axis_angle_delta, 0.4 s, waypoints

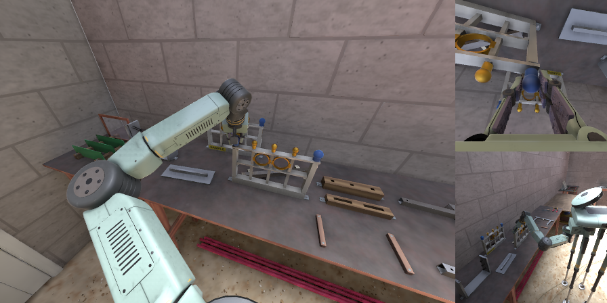R 797 11 245, 55 -3 -83, 4 100 -1, 30. Base. Head 4 35. Camera 244 6 559, 82 6 -57, 7 -100 0

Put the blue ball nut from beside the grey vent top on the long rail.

position: 0.1 0.0 -0.1; rotation: 0.00 0.00 -1.00 11.9; gripper: 4.4
base: 0.0 0.0 0.0
